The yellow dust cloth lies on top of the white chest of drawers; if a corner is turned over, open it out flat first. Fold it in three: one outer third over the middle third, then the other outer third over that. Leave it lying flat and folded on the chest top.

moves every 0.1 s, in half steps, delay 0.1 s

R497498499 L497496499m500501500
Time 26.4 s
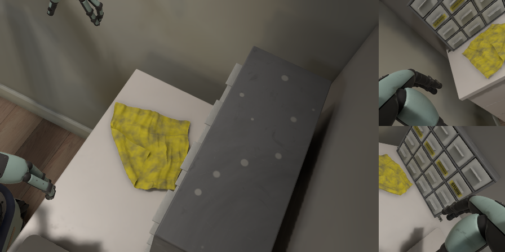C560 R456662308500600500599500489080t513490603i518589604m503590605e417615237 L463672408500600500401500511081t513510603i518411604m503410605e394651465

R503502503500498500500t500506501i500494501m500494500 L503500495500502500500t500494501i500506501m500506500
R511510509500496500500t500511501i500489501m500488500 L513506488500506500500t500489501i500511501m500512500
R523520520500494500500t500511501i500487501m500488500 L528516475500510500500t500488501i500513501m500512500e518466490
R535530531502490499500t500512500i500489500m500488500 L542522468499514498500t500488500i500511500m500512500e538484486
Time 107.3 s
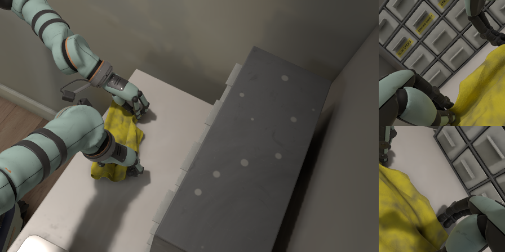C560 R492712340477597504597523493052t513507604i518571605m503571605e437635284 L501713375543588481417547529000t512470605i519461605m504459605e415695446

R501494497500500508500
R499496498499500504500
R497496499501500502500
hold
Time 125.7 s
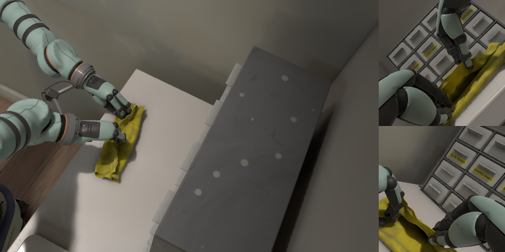C560 R490709356540589520592461490000t513533606i518542605m506541607e433630297 L491716374560570463439571535000t513466604i518453605m503453606e398702450

hold
Lt499509502
R499498498
Lt499510502
hold
R499496498 Lt499511502
hold
L496496499t500517502i500495500m500495500
L490490503t500525501i500489500m500489500
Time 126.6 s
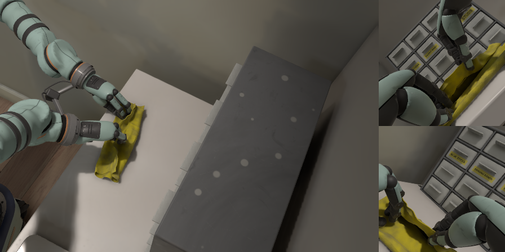C560 R490709356540589520592461490000t513533606i518542605m506541607e433630297 L491715374560570463439571535004t513468604i518452605m503452606e398702451

L487484504t500529500i500488500m500488500
L485480505t500527499i500491500
L487478506501500502500t500522498
L492476507t499516498
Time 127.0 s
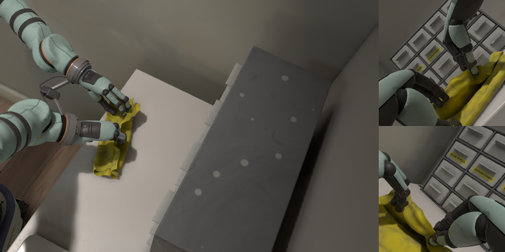C560 R490709356540589520592461490000t513533606i518542605m506541607e433630297 L488711376560571463438570535041t513494604i518440605m503440606e397699453

L495472506501500504500t499498500i500504499m500502499
L497470505504500505500t500483501i500507499m500504499
L499472504503500503500t501476499i500510498m500506498
L501476502503500503500m500504499
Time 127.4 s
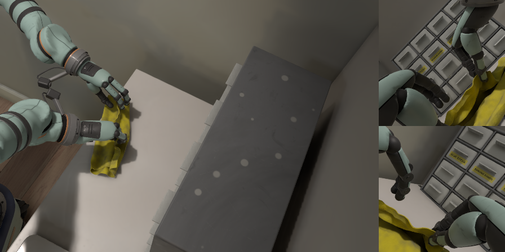C560 R490709356540589520592461490000t513533606i518542605m506541607e433630297 L488706377558573464436568536025t513483604i518446604m503444605e399692457

L501484502t500506500i500493501m500496501
Lt499506501
L497494499m500495501
hold
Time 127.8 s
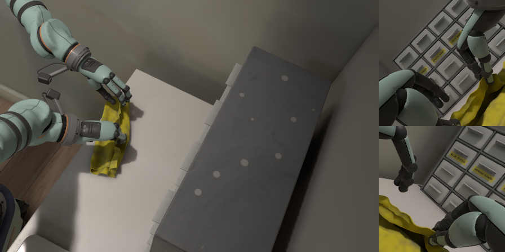C560 R490709356540589520592461490000t513533606i518542605m506541607e433630297 L489704378557574465435567536030t513483604i518440605m503440605e400689457

hold
hold
hold
hold
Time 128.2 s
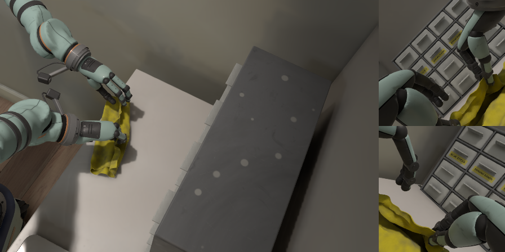C560 R490709356540589520592461490000t513533606i518542605m506541607e433630297 L489704378557574465435567536031t513483604i518439605m503439605e400689457

hold
hold
L503498497498496501500t500495500i500505500m500505500
L509502495496492501500
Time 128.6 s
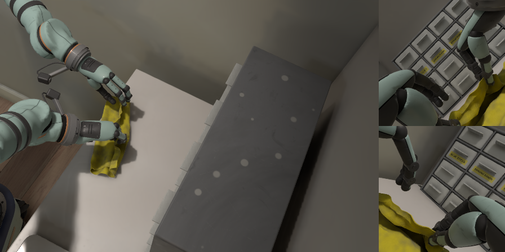C560 R490709356540589520592461490000t513533606i518542605m506541607e433630297 L489705377557574465434567534026t513481604i518442605m503442605e400690457

L511508494496490501500i500505500m500505500
L509512495499490503500t500496500i500505500m500505500
L503518497i500505500m500505500
L496520499500498500500t500497501i500505500m500505500
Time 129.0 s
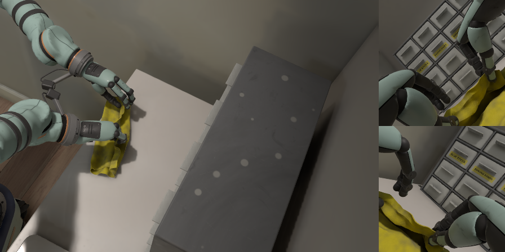C560 R490709356540589520592461490000t513533606i518542605m506541607e433630297 L491708377558574467432567530017t513477604i518447605m503447605e401696453

L494512500t500497501i500506500m500505500
Lt500496500i500506500m500505500
Lt500494500i500506500m500506500
Lt500494500i500506500m500506500
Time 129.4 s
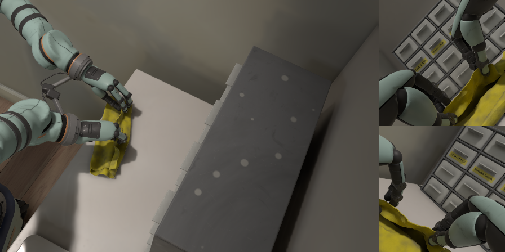C560 R490709356540589520592461490000t513533606i518542605m506541607e433630297 L491710377558574467432567530006t513472605i518454606m503453606e400698453

Lt500494500i500506499m500506500
L502496499t500494499i500507498m500506499
R507496496 L510496497499500498500t500493499m500505499
R517498495501500497500 L521496493
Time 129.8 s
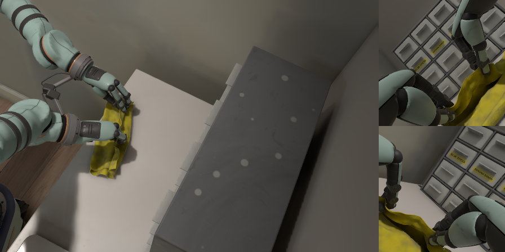C560 R491709356540589520592461490000t513533606i518542605m506541607e433630297 L492710377559574467432567529000t513469605i519457606m503460606e400698452

R527498492 L532496490499500496500t500493498i499504499
R532498490499500498500 L539498490499500496500t501486495i498509497m501504498
R535498491499500498500 L541498489499500496500t502480492i498513494m501507496
R535496491501500496500 L541496489498500494500i498513494
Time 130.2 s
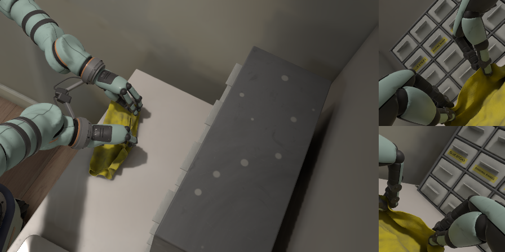C560 R500710354542589520591460490000t513533606i518542605m506541607e434633295 L502710375561572466434570529000t512468605i516457606m504460606e406699448

R535496491 L541496489
R533498492 L539496490499498496500
R525498492499500498500 L529496493499498496500
R515496493 L519498494499500496500
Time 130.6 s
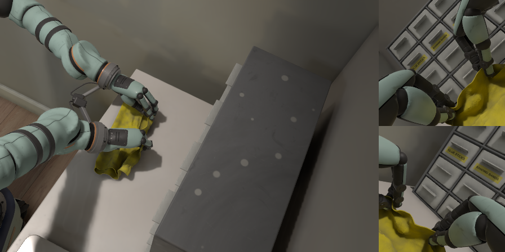C560 R506710352543588519590458490000t513533606i518542605m506541607e435637294 L510710373563570466436572528000t514467605i520457606m504462605e412701444

R506496498 L509496495
R499496498
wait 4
R497496499
hold
hold
R491488499 L496490501
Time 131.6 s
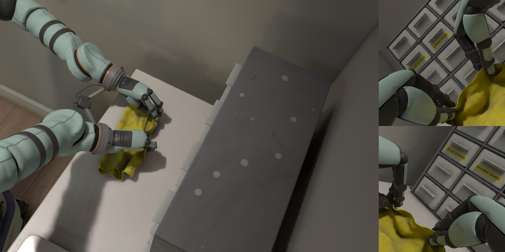C560 R507710352543588520590458490000t513533606i518542605m506541607e435637294 L511710373563569465436572527000t514467605i520457606m504462605e413701443

R485480498 L495482504
R479478498 L493478504
R474480498 L489476504
R471484501 L483480505
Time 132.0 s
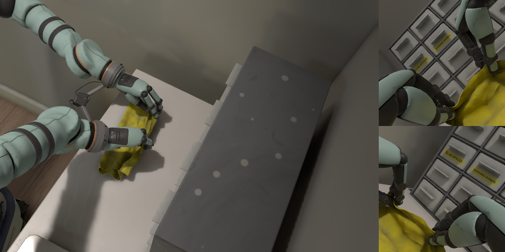C560 R503706353543588520590458490000t513533606i518542605m506541607e434632294 L510706374563569465436572527000t514467605i520457606m504462605e412699445

R469490501501500502500 L479486507
R473494500 L482490508
R480496498 L487492506
R489498497 L493496504
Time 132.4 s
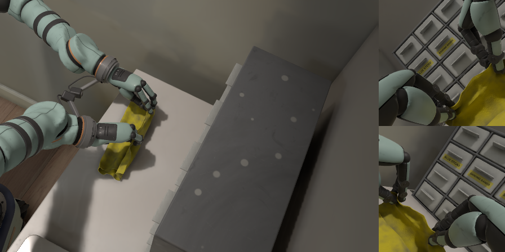C560 R498705354542588520591459490000t513533606i518542606m506541607e433630294 L506705375563569465436572527000t514467605i520457606m504462605e410698447

R494498495
hold
hold
R497498499t501519493i499489495m498494496
R498498501501500502500t500505497i500502500m498503498
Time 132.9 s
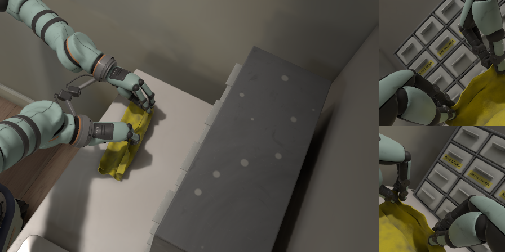C560 R498705354542588520591459490000t513534606i518542606m506541606e433630294 L506705375563569465436572527000t514467605i520457606m504462605e410698447

Rt500490499i500513500m499514499
R498496494499502504500t499485499i500517500m499516500
R498496486497508511500t499482499i500517499m499513499
R497494478493514517500t499490500i500509500m499509500
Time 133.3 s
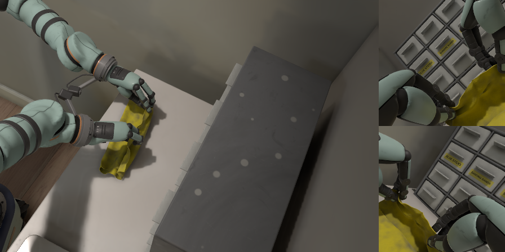C560 R497705353540590519592462489017t513525605i518556606m504554605e433629294 L506705375563569465436572528000t514467605i520457606m504462605e410698447

R495494472491518519500i500502500
R494494468493520523500t500499500
R494496462496514526500
R492498456501504529500
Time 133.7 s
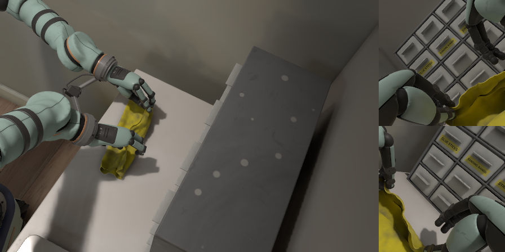C560 R497705347526596510595476478030t512518605i518561606m503560605e433627292 L506705376563569465436572527000t514467605i520457606m504462605e410698447

R492498456505500528500
R493498464507500523500
R495496478504500513500
R498496492502500506500
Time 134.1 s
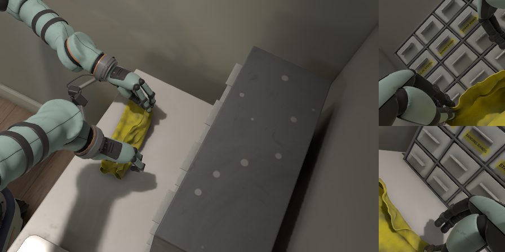C560 R495706339508599513597495477030t513518604i518560606m503561605e434626283 L506705375563569465436572528000t514467605i520457606m504462605e410698447

hold
L497496499
hold
hold
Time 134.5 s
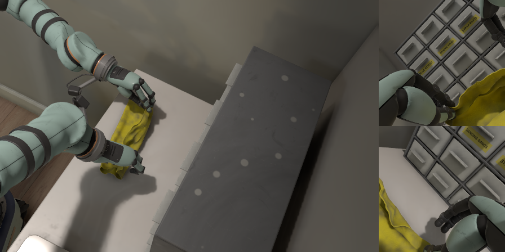C560 R495705339506599513597497477030t513518604i518560606m503561605e434626282 L506705375563569465436572528000t514467605i520457606m504462605e410698447

R497498497
R497498497
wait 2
R498504501499500509500
R499510504497500518500
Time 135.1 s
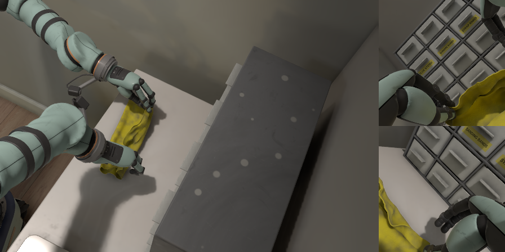C560 R495707339502599512597501477030t513518604i518560606m503561605e435627283 L506705375563569465436572528000t514467605i520457606m504462605e410698447

R502514508498500521500
R502516508499500523500
R498518507503500522500
R495516506504500518500
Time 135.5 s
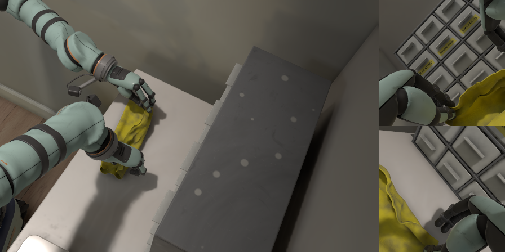C560 R495711341486598512596516477030t513518604i518560606m503561605e436633285 L506705375563569465436572527000t514467605i520457606m504462605e410698447

R496508501503500510500
hold
hold
hold
hold
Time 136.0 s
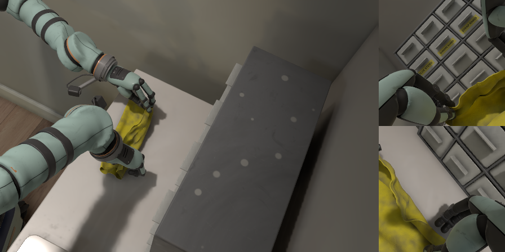C560 R495712341482597514595521477030t513518604i518560606m503561605e437635285 L506705375563569465436572528000t514467605i520457606m504462605e409698447

hold
hold
R497496499
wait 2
R497498499t500505500i500494500m500495500
R497500499
R497500499t500505500i500493500m500495500
R497500499t500504500i500493500m500495500
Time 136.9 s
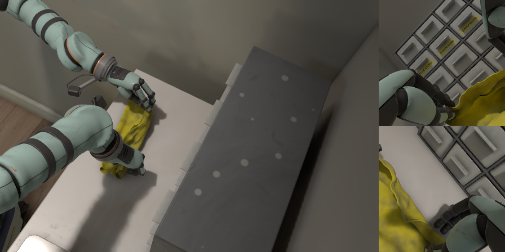C560 R495712341482597514595521477021t513522604i518555606m503556605e437636286 L506705375563569465436572528000t514467605i520457606m504462605e410698447

Rt500504500i500493500m500495500
R495498497t500504500i500493499m500495500
R495498497499500498500t500504500i500493499m500495500
R495496497499500496500t500504500i500494500m500495500
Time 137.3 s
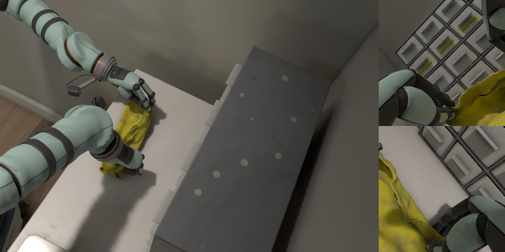C560 R495713341483598513595520477008t513527604i518546605m504550605e437636286 L506705375563569465436572528000t514467605i520457606m504462605e410698447

R494496500499500496500t500505500i500495500m500495500
R494496500499500496500t500505500i500494499m500495500
Rt500505500i500494498m500494500
R497496497t500506500m500494500
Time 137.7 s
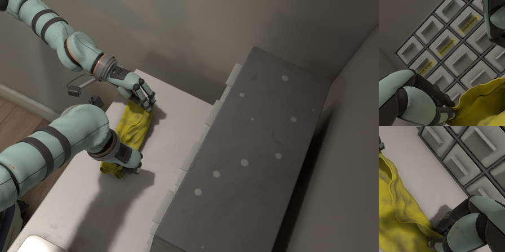C560 R494713342485598512596517477001t513530605i518541605m503545606e437635286 L506705375563569465436572528000t514467605i520457606m504462605e410698447

Rt500507499i499497499m500493499
R497494499t500508499
R503490497498500494500t500507498i499495498m500498499
R509486495499500490500t501513495i498491496m501496497 L499496498
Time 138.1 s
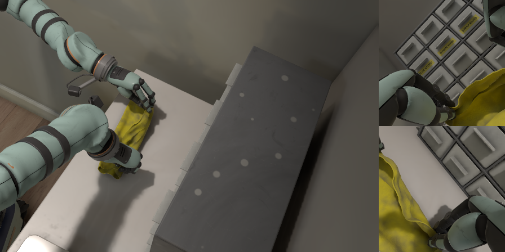C560 R494712341486598512596517477000t512532606i518541605m503540606e436634286 L506705375563569465436572528000t514467605i520457606m504462605e410698447

R513482494498500488500t502519492i498487494m501494496 L505498496501500502500e515490500
R514480491498500486500t502521492i498487494m501493496 L513500496501500504500
R518486490495500485500 L521504493504500505500
R522494491496500487500 L523506493504500507500
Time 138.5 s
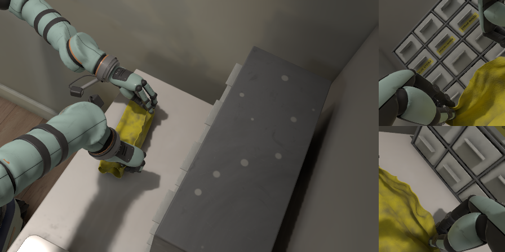C560 R498709340495599510597507477000t512532605i517540605m504541606e436632286 L508705375562571466435571528000t514467605i520457606m504462605e413696447

R525498492498500486500 L521508493502500508500
R525498492498500486500 L519508494502500508500
R518498492498500488500 L513506496504500507500
R513498494499500490500 L508504498504500505500
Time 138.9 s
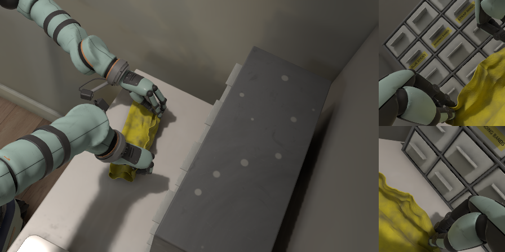C560 R505709338506600508597496477000t513533605i518540605m505541606e436634288 L514709374557575468431565530000t514467605i520457606m504462605e418692445

R507498496498500494500 L503500497
hold
hold
hold
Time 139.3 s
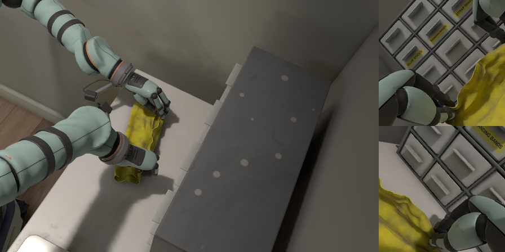C560 R506710338508599507597493477000t513533605i518540605m505541606e436634288 L515709374556576468430565530000t514467605i520457606m504462605e419692445

hold
R497486497498500494500 L496490499
R495474497499500490500 L494482500499500498500
R493470498498500488500 L492478500498500494500
R491474499498500488500 L488478502498500494500
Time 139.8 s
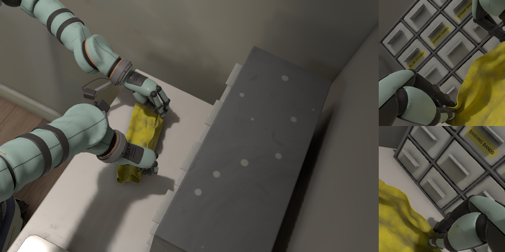C560 R506705338516599506596486477000t513533605i518540605m505541606e435630288 L513706374558575467431566530000t514467605i520457606m504462605e418691446

R487482500496500487500 L484480503498500494500
R485488498496500487500 L480486504498500494500
R485490500498500488500 L482488504
R489492499498500492500 L484492501499500496500
